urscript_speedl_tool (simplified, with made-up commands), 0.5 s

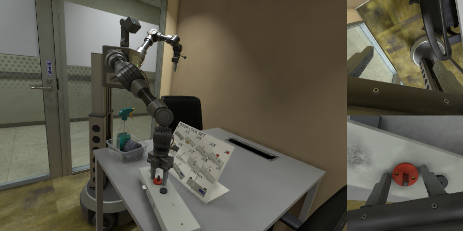R -17 490 700, 0 100 0, 81 0 -58, 56. L 19 30 1855, 0 100 0, -3 0 -100, 110. Base. Camera 1313, 3 26 97, 99 -10 0

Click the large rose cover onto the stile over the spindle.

right: speedl(in_tool([0.028, -0.005, -0.110, 0.00, 0.00, 0.02]), a=5)
right: rq_move(110)
left: speedl(in_tool([0.000, 0.000, 0.000, 0.00, 0.00, 0.00]), a=5)
left: rq_move(0)
set_base([0.000, 0.000, 0.000])
